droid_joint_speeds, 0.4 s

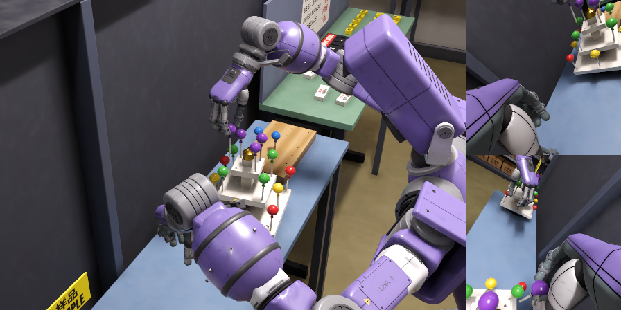R joints 136 21 -66 76 101 -83 -10, 557 23 289, 0 0 -100, 34 94 0, 18, tips 15 30 124, 24 63 125, 6 63 125, -10 43 55. L joints 144 81 -85 98 110 -78 -20, 489 360 216, 0 0 -100, -77 64 0, 42, tips 15 -18 124, 24 -75 126, 6 -75 126, -10 -41 66. Torso joints 300. Camera 50 1063 980, 36 -75 -55, -90 -44 2

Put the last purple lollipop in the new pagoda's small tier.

[-0.06, 0.11, -0.02, 0.27, -0.02, 0.06, 0.13, 0.96, 0.000, 0.000, 0.000, 0.000, 0.000, 0.000, 0.000, 0.000, 0.000, 0.000, 0.000, 0.000, 0.00, 0.00, 0.00, 0.00, 0.00, -0.01, 0.00, 0.56, 0.000, 0.000, 0.000, 0.000, 0.000, 0.000, 0.000, 0.000, 0.000, 0.000, 0.000, 0.000, -0.002]
